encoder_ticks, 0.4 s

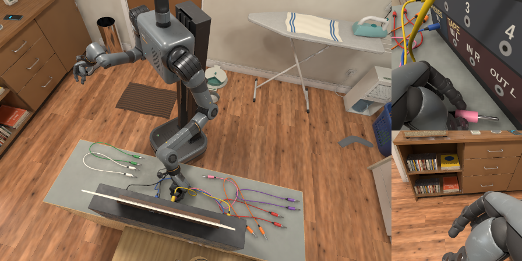R joints -6 21 -19 135 -14 -96 104, 484 -254 169, 46 30 -83, 32 -93 -16, 11, tips 17 27 124, 25 65 125, 6 44 75, -13 40 67. L joints -22 17 13 108 -18 -79 127, 350 576 20, 49 20 -85, 55 -82 13, 2, tips 16 -34 123, 25 -59 125, 6 -45 64, -14 -42 57. Torso joints 714. Base. Camera 456 823 1076, -33 -41 -85, -83 56 5
1979,2285,1827,3579,1883,956,3232,11,17,27,124,25,65,125,6,44,75,-13,40,67,1800,2238,2198,3281,1842,1151,3491,2,16,-34,123,25,-59,125,6,-45,64,-14,-42,57,714,0,0,2048

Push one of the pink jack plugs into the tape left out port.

1978,2285,1827,3579,1883,956,3232,11,17,26,124,25,65,125,6,44,74,-13,40,67,1862,2196,2206,3271,1770,1029,3584,0,18,-40,122,24,-54,123,6,-45,65,-14,-42,58,714,0,0,2048
